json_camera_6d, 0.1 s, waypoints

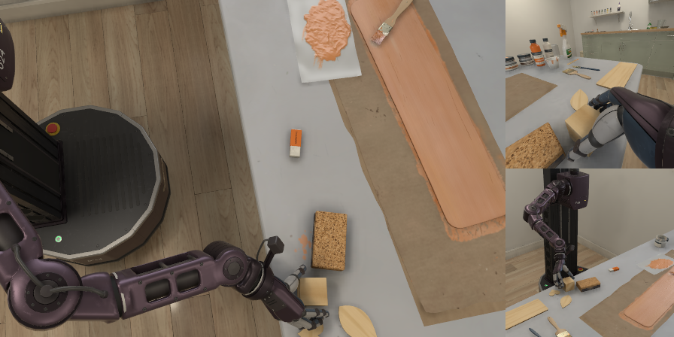R 109 228 834, 62 -3 78, 39 88 -28, 77, tips 13 -5 105, 18 84 106, 3 86 106, -10 86 102, -23 85 88. Camera 1644, 0 -31 -95
{"arm": {"position": [0.109, 0.228, 0.834], "rotation": [0.680, -0.478, -0.556, 0.388, 0.878, -0.280], "gripper": 0.077, "thumb": [0.013, -0.005, 0.105], "index": [0.018, 0.084, 0.106], "middle": [0.003, 0.086, 0.106], "ring": [-0.010, 0.086, 0.102], "little": [-0.023, 0.085, 0.088]}}

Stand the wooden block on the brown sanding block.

{"arm": {"position": [0.111, 0.228, 0.841], "rotation": [0.681, -0.477, -0.556, 0.387, 0.878, -0.281], "gripper": 0.077, "thumb": [0.013, -0.006, 0.105], "index": [0.018, 0.086, 0.106], "middle": [0.003, 0.087, 0.105], "ring": [-0.011, 0.086, 0.102], "little": [-0.024, 0.085, 0.088]}}
